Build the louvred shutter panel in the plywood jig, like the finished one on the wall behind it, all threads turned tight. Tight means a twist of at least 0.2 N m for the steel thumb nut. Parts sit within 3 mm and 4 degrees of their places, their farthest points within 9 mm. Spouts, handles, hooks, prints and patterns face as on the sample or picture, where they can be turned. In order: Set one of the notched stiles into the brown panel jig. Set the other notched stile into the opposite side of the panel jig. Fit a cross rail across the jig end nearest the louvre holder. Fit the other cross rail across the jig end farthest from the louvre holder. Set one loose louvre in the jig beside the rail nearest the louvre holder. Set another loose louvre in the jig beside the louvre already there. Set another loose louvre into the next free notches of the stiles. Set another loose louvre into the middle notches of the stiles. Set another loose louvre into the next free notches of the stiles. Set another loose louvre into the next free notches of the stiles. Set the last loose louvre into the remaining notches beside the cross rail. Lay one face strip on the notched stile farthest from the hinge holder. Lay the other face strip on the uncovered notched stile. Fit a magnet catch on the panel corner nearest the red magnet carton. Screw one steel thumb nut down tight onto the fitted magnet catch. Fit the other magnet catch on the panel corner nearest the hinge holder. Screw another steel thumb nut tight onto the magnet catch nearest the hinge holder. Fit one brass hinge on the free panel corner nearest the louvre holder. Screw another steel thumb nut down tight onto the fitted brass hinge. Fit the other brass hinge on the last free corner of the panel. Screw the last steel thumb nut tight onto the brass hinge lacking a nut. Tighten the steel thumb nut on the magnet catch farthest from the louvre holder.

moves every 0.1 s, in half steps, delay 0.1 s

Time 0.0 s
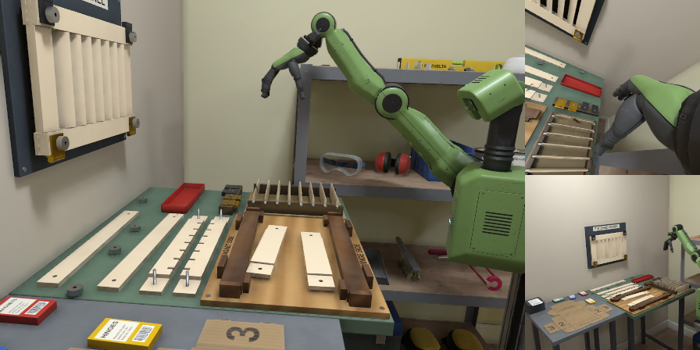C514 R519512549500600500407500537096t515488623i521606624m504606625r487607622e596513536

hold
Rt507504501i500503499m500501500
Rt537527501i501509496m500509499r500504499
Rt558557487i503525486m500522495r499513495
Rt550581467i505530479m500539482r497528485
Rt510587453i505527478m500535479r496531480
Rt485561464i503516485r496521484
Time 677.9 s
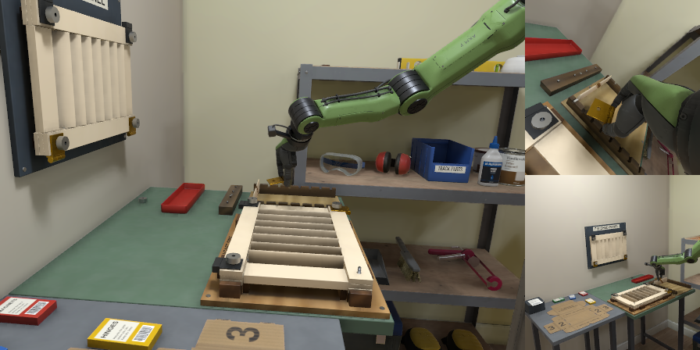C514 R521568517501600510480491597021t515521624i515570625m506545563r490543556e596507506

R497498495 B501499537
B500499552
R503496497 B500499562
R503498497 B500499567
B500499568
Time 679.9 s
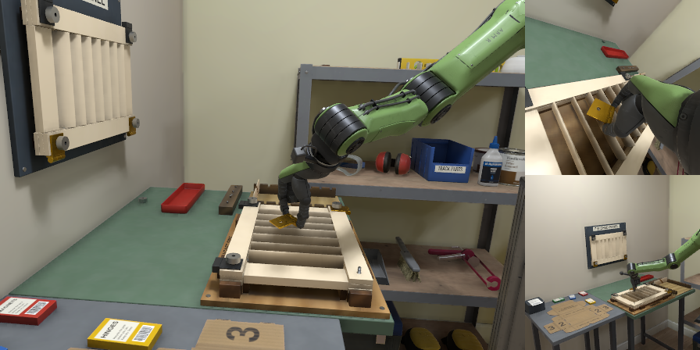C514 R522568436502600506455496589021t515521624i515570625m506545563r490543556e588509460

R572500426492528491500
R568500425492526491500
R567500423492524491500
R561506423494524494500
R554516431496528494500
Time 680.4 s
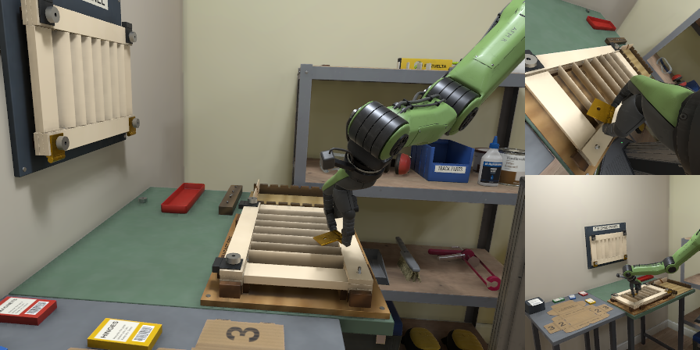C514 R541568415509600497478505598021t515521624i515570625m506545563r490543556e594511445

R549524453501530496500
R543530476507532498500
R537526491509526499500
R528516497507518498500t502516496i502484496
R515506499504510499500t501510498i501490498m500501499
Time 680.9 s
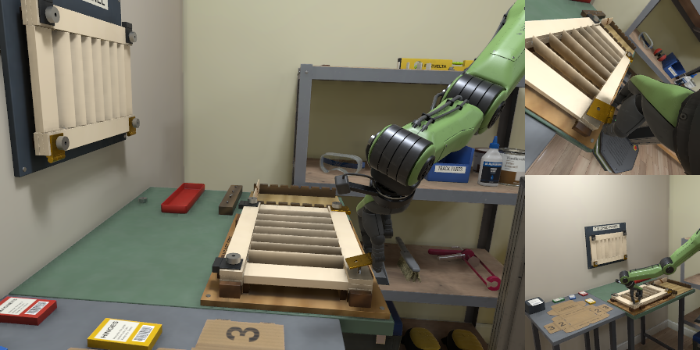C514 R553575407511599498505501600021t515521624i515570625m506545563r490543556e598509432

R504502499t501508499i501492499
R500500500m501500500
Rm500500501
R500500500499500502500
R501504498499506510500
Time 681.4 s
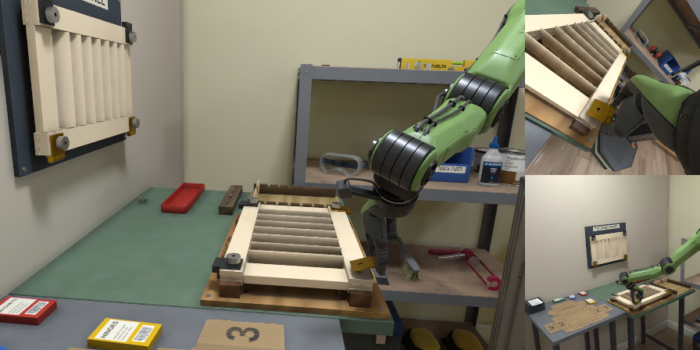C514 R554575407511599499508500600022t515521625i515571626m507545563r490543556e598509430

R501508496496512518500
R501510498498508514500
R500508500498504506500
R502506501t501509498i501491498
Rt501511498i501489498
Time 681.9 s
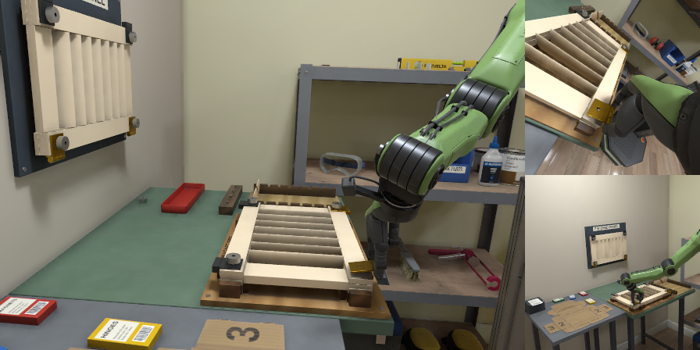C514 R554578406502600497514503599023t515521625i515571626m506545563r490543556e600511432

Rt501513497i502487497
Rt501515497i502486496
R499500502t501517497i502484496m500500499
R497500501t501518496i502483495
R496500499
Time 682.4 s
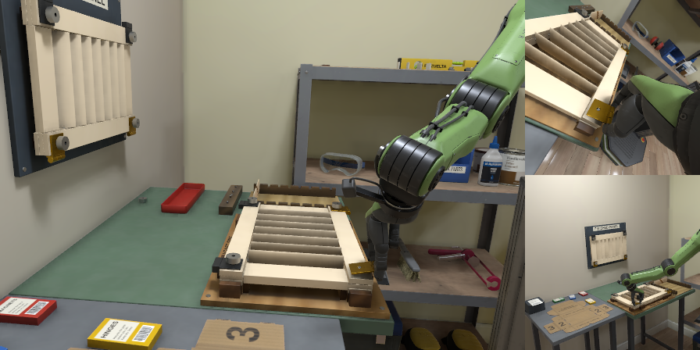C514 R554578406502600497514503599022t514521624i515570625m506545563r490543556e600511432

R499498497t502518496
R501498496
hold
R502502501
R501504503
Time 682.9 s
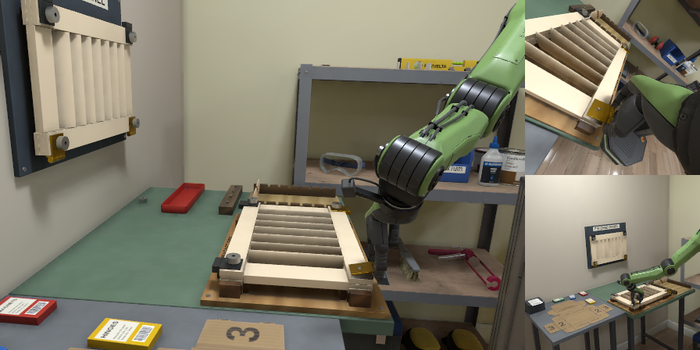C514 R554578406502600497514503599022t514521624i515570625m506545562r490543556e600511432

hold
hold
R500500500
hold
hold
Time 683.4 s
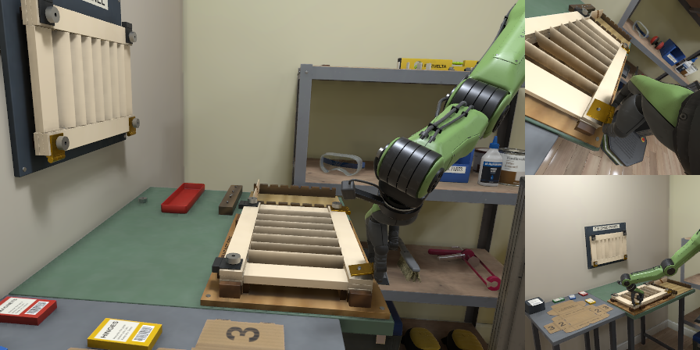C514 R554579406502600497514503599022t514521624i515570625m506545562r490543556e600511432

R500502500499500502500
R502506501498500506500
R502508501496498505500
R502506501496498505500
hold
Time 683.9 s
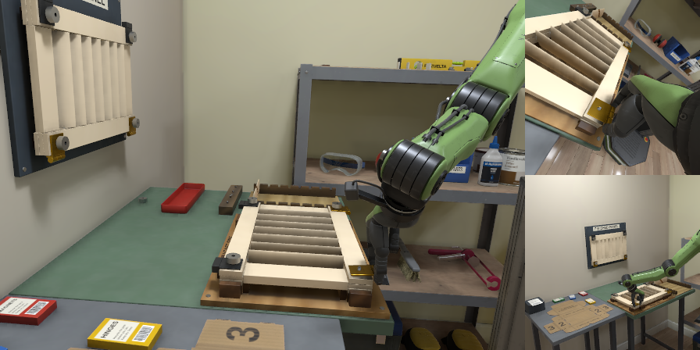C514 R554580406499600495513505599022t514521624i515570625m506545562r490543556e601513433

R500502500
hold
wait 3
Rt501509498i501492498
Rt501500500i500499500
Rt500498500i500501500
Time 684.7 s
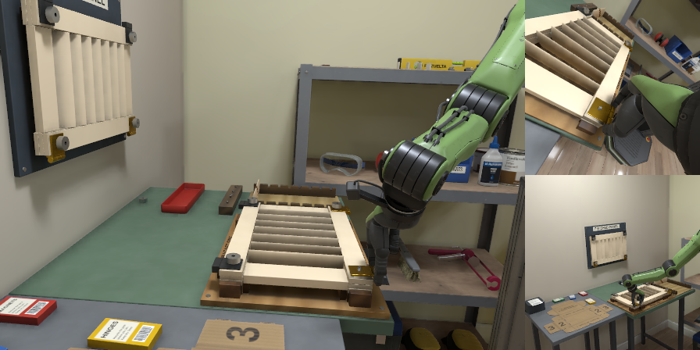C514 R554580406498600495513506599022t515521624i515571625m506545562r490543556e601513434

Rt500497500i500502500
Rt500497500i500504500
Rt500497500i500505500m500499503r500499502
Rt500498500m500499506r500499505
Rr500499505
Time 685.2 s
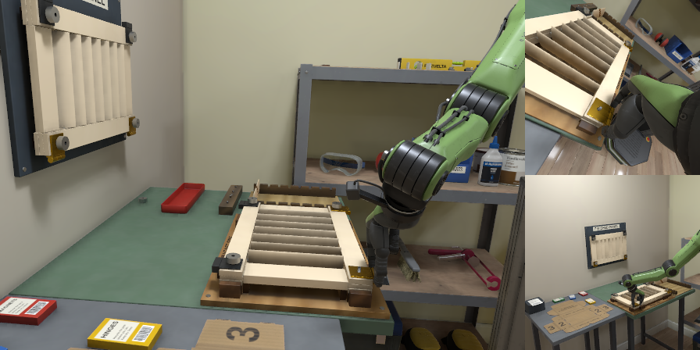C514 R554580406498600495513506599029t515516624i515576625m506545564r490542557e601513434

Rm500500506r500499506
Rm500500506r500499505
Rm500499505r500499504
Rt500501500
hold
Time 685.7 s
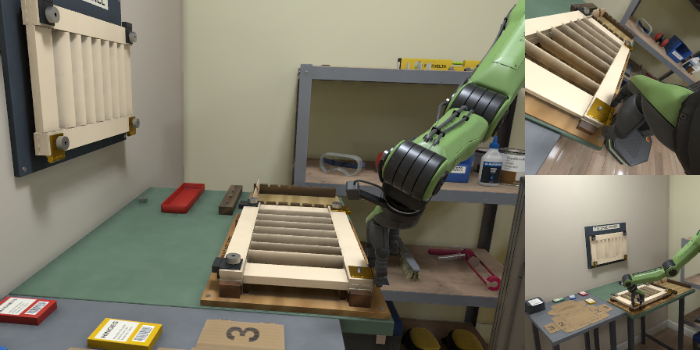C514 R554580406498600495513506599029t515516624i515577625m506543574r490540566e601513434

hold
hold
R503500499
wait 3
R501500504
R500500506502500501500
hold
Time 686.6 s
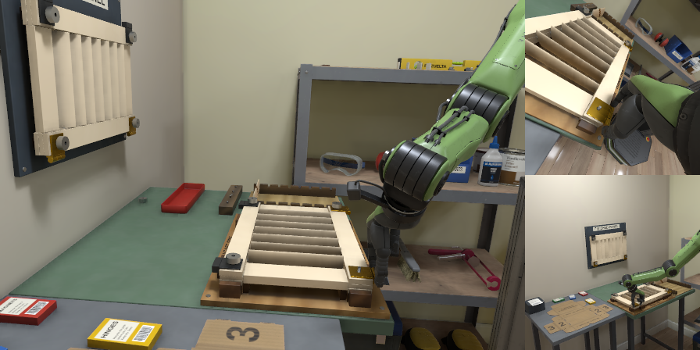C514 R554580406498600495512505599029t515516624i515577625m506543574r490540566e602514434

hold
hold
R501500503
hold
hold
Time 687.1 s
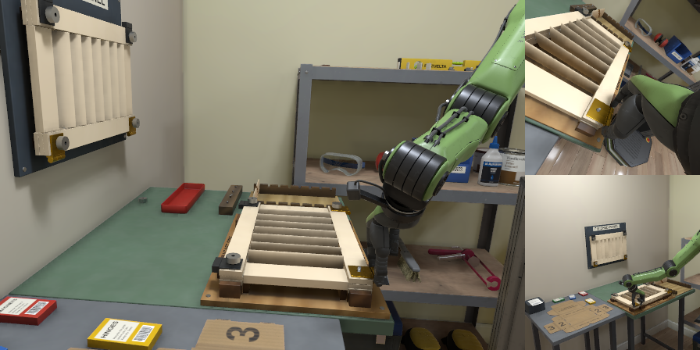C514 R554580407498600495513505599029t515516624i515577625m506543574r490540566e602514435

hold
R499498496
R500494494
R500486494
R501478496503500499500
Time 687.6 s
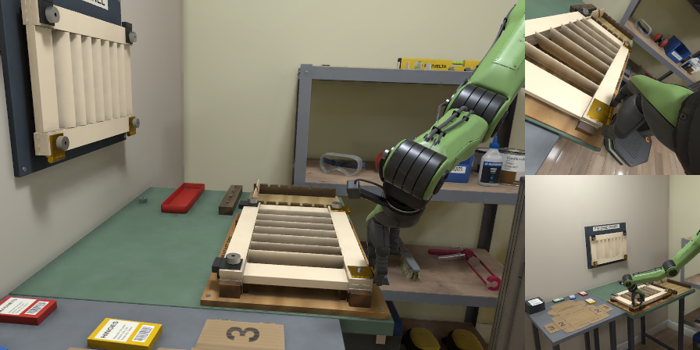C514 R554580406498600495513505599029t515516624i515577625m506543574r490540566e601514434

R499478497505500491500
R496482499507500485500
R496490499504500489500
hold
hold
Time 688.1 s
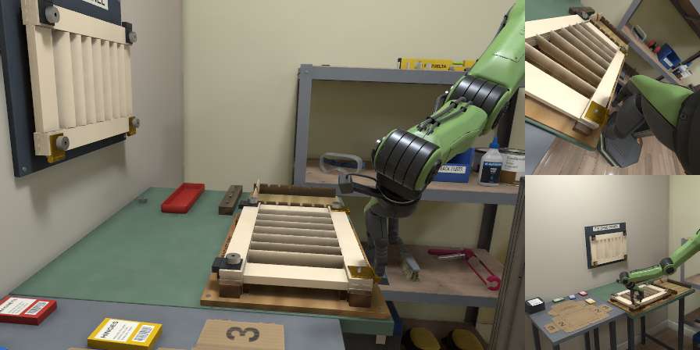C514 R553575406506600499513501599029t515516624i515577625m506543574r490540566e599510431

R502498501
hold
Rt500497501i501505501m500500505
Rt500488501i503514502m499502521
Rt500479500i506521500m498523542
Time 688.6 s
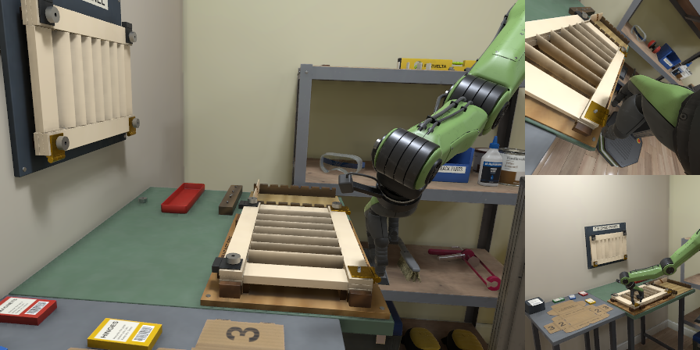C514 R554575406505600499513501599032t514515625i515580626m506543577r490540566e599510431

Rt501476498i506519499m500555544
Ri506514498m501553528
Rt500491498i503508498m502537508
Rt500497499i502503499m501517500
hold
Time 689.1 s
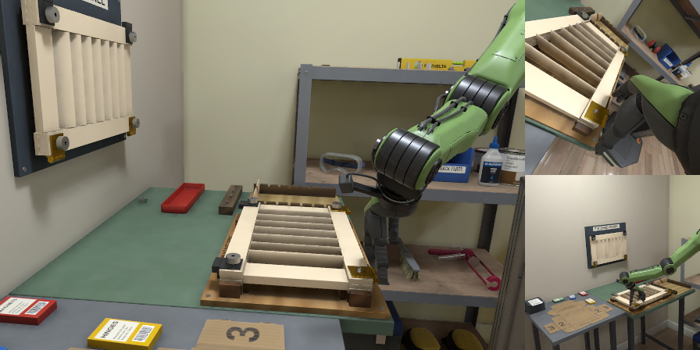C514 R554575406505600499513501599096t515488623i523604625m506600626r490540566e599510431

R500498500500502500500t500503501i500496500m500496499
R494490498505512497500t500512501i500488500m500489499
R491480495508522496500t500516501i500490500m500489500
R497472497510524495500t500513500i500494498m500487500
R506472502511522493500t500511500i500492499m500488500
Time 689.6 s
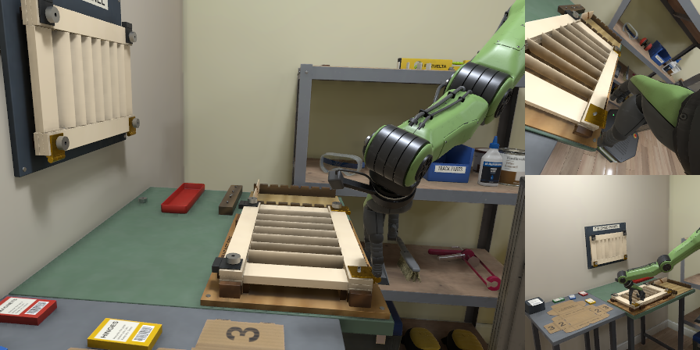C514 R553572405507600502523497597076t515501624i523592626m506594625r490540566e596504426

R506482502508514496500t500513500i500488500m500488500
Rt500514500i500487500m500488500
Rt500511500i500488500m500488500
Rt500499500i500499500m500499500
R500500500t500504500i500497500m500498500r500500499
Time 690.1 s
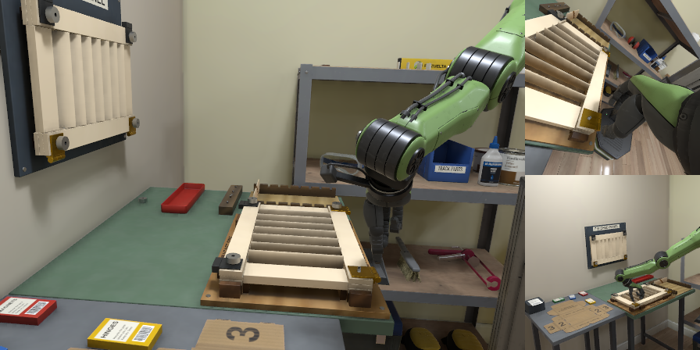C514 R553569406510599505531492595041t515519624i523576625m506574625r490540566e594498422

Rt500502500i500496500m500497500r500500501
Rt500504500i500495500
Rt500502500i500499500m500499500r500500501
Rt500510498i500497499m500496499r500500498 B499500497
Rt500503500i500499500m500499500r500500499 B497500488
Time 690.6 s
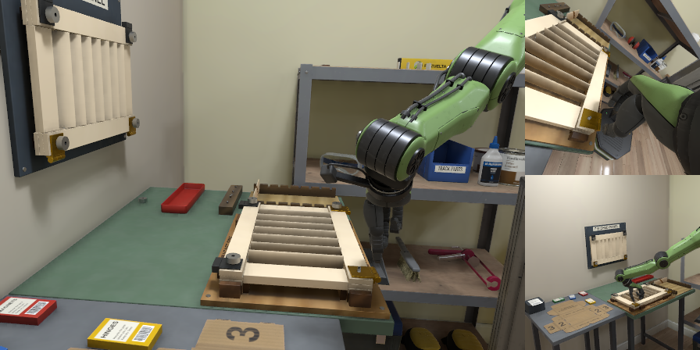C514 R553569406510599505531492595036t515521625i523573625m506572625r490540566e594498422

Rt500507499i500495500m500496499r500500498 B495500475
R501498504t500496501i500500501m500501501r500500501 B492500462
B489501450
R499500504 B487501440
R499500504m500501500 B485501433
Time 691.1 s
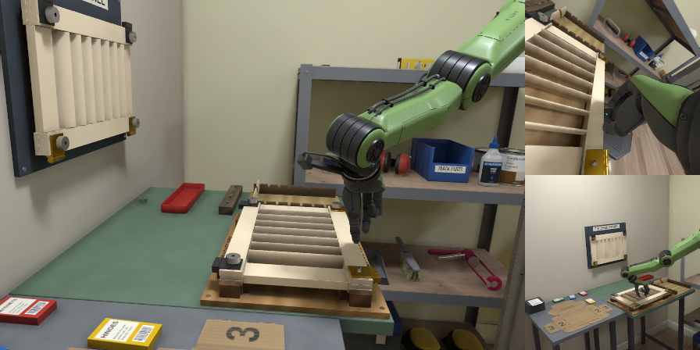C514 R549569429511599504543491590032t515523624i523571626m506571626r490540566e592499436

B484501428
B483501425
B483501423
B483501425
B484501429
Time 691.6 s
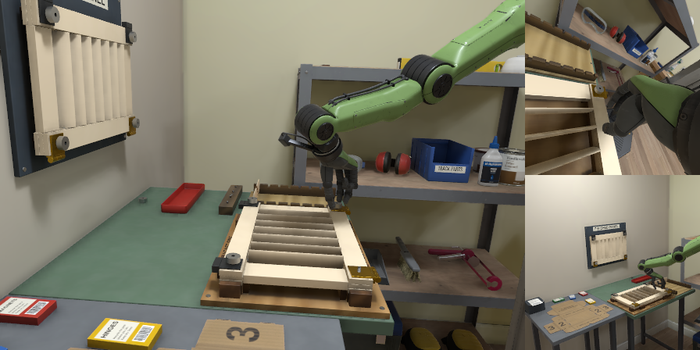C514 R550569479512599501566492574034t515522625i523571626m506571625r490540566e593498473

B486501436
B488501444
B490501455
B492501466
R501500496 B495500479
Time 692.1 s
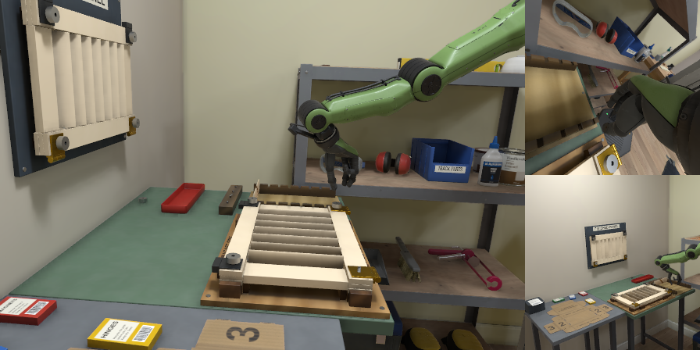C514 R560569516511599498581492559034t515522625i523571626m506571625r490540566e602498503

B499500491
R499500496 B507500495
B518500489
B531500479
B542499471
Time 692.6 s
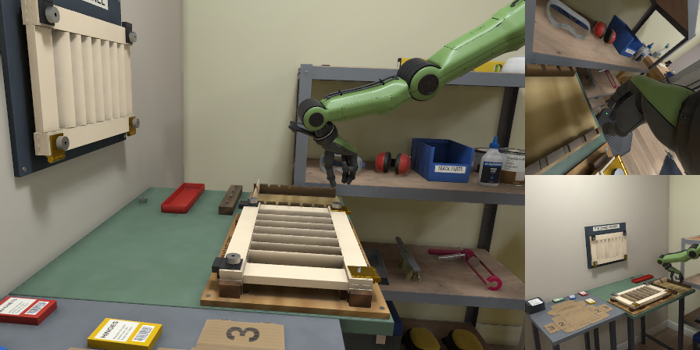C514 R559569520511599498583492555034t515522625i523571626m506571625r490540566e602498507

B552499464
R497502501 B559498460
B562498458
B563498457
B562498459
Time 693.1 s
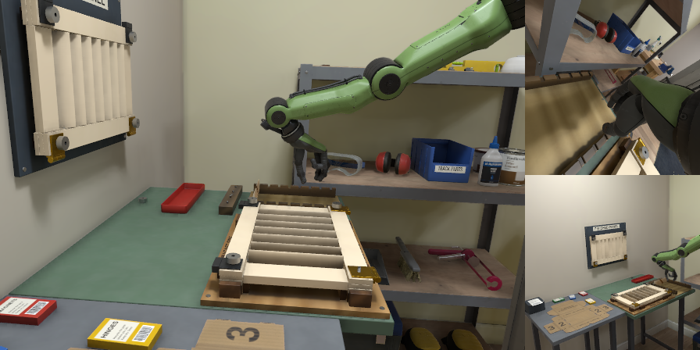C514 R539569528511599496590492543034t515522625i523571626m506571625r490540566e581498510

B557498462
B550498466
B540499473
B529499482
R503498497 B516500490
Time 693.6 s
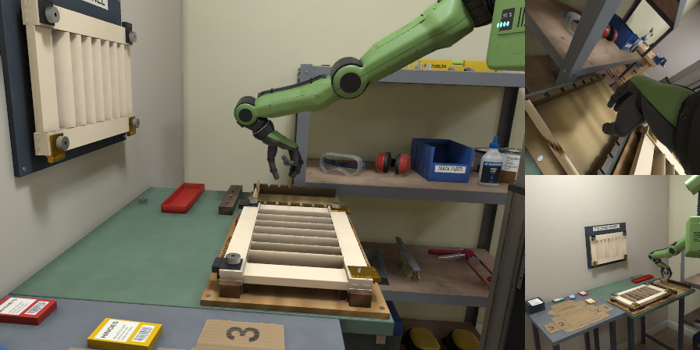C514 R521569538511599495595491531034t515522625i523571626m506571625r490540566e560498515

B508500501
R504496499 B514500517
B529501535
R491502495 B544502551
B551502558
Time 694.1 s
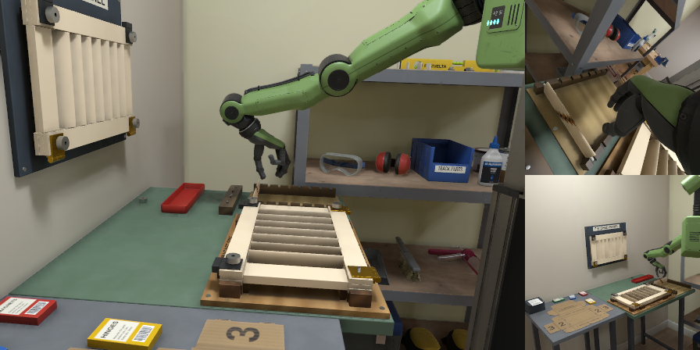C514 R508568529510599495593493536034t515522625i523571626m506571625r490540566e548498510

R492504491 B552502557
R505498497 B546502551
B533501538
B516500519
R506498506
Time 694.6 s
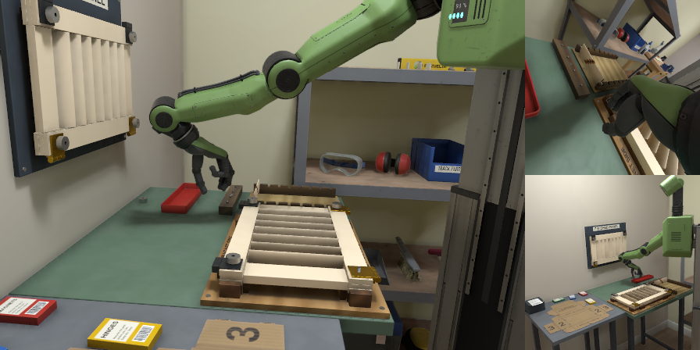C514 R473569493512599498585491552034t515522625i523571626m506571625r490540566e516498481

R505498510
hold
hold
hold
R484490510495494503500t500495500i500505500m500505500
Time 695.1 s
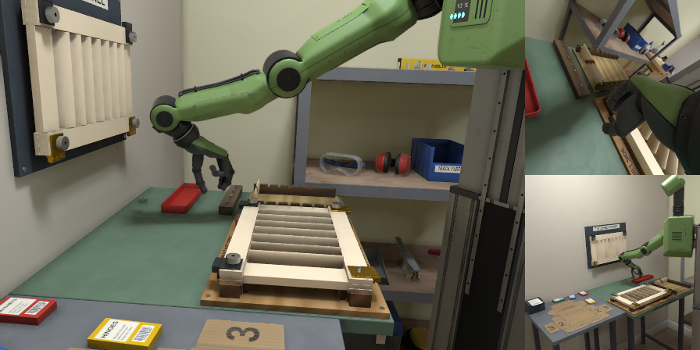C514 R474569495511599497585492552034t515522625i523571626m506571625r490540566e515498481

R471476526489486507500t500487500i500514500m500513500
R460464540487478508500t500479500i500521500m500521500
R457458543485472508500t500476500i500523500m500524500
R457456543487470508500i500516499
R460456540489468509500
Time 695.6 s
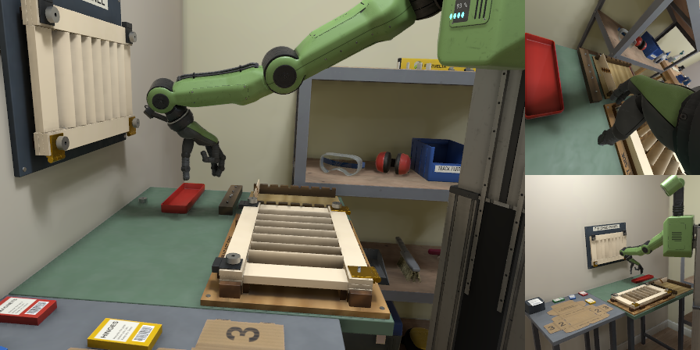C514 R465561503506599488574503567084t515498625i524596626m506596626r490540566e514496486

R468458536491468508500
R472460535493468508500
R477462533497466510500
R481462527498466508500
R483460526500466506500
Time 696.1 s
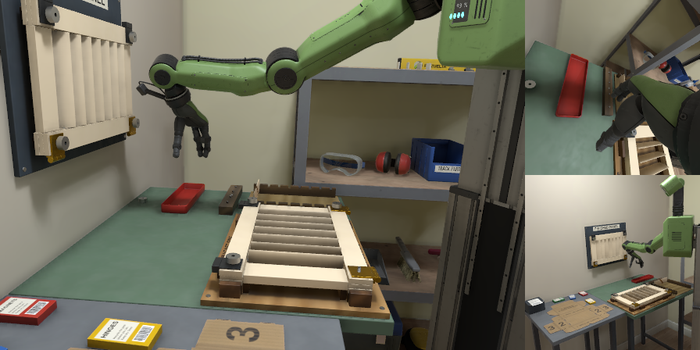C514 R456550512503599483549513586092t515493625i524600625m506600626r490540566e516496495

R486460525500466506500
R488460524503466505500
R491460522503466503500
R493456523506466502500
R493454523508466502500
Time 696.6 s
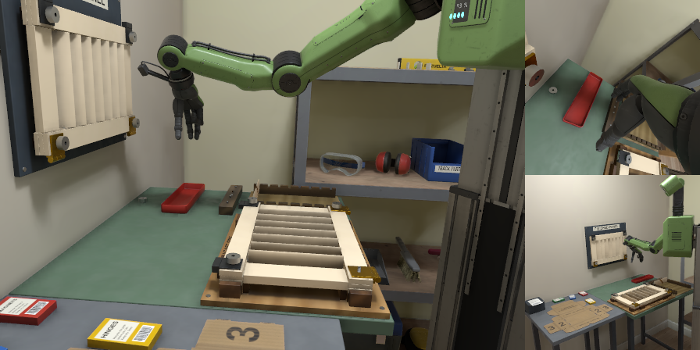C514 R453539519504599486519512597092t515493625i524600625m506601626r490540566e520498503

R491452522508466502500
R490452524508466501500
R486452525510468503500
R483454526510468503500
R481454526510468503500
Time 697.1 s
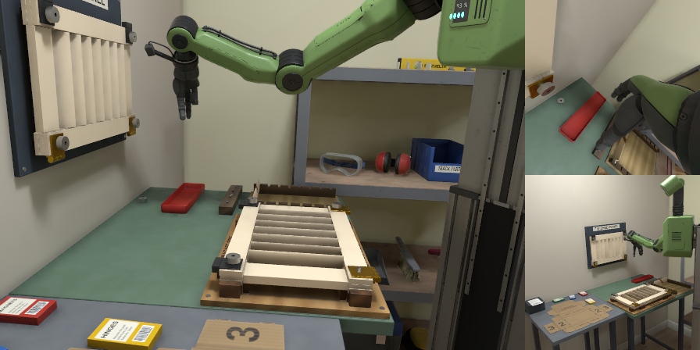C514 R450526526505600496487504599092t515493625i524600625m506601626r490540566e522496511

R479454525511468504500
R483462520510474503500
R489472515508482502500
R494484506504490501500
hold
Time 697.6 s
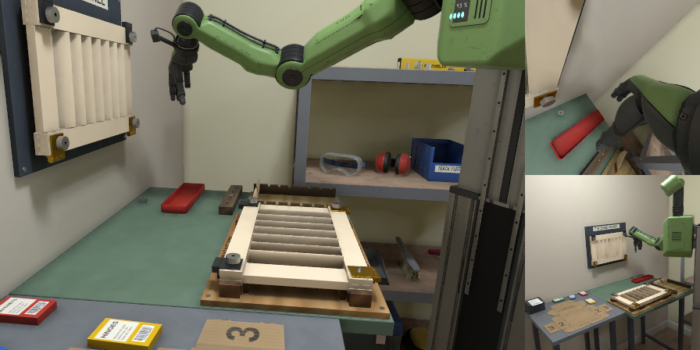C514 R446516532503600506464495593092t515493625i524600625m506601626r490540566e523493516

hold
hold
R500502500
R500510500e500510500
R500520500e500520500
R500528500e500530500
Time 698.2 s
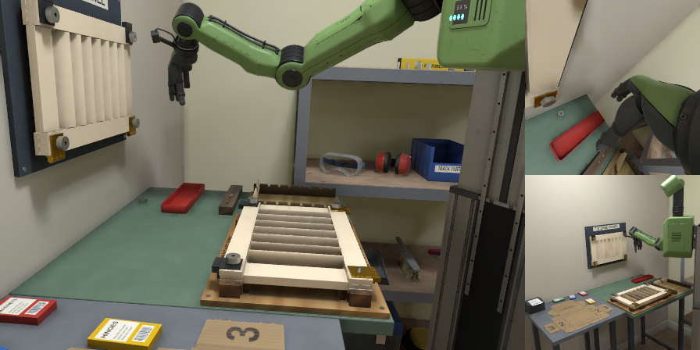C514 R445517532503600506464495593092t515493625i524600625m506601626r490540566e523494516

R500536500e500538500
R502544501e500544500
R503552499e502546501
R501550498e503544499
R500544500e500542500
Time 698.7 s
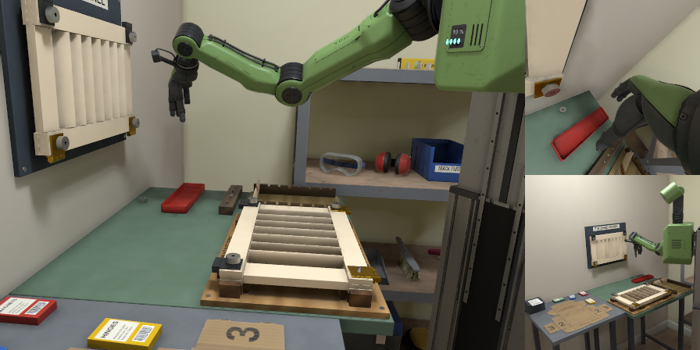C514 R446529532503600506464495593092t515493625i524600625m506601626r490540566e523504516

R500542500e500542500
R500540500e500540500
R500540500e500540500
R500538500e500540500
R500540500e500540500
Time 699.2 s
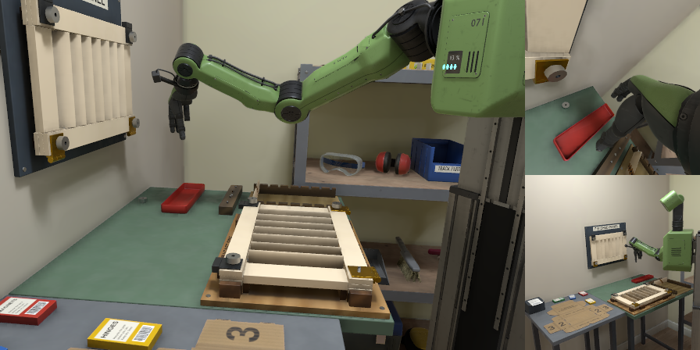C514 R445541532503600506464495593092t515493625i524600625m506601626r490540566e523516516

R502538501e500540500
R503540499e500542500
R501542498e500542500
R500540500e500540500
R500540500e500540500
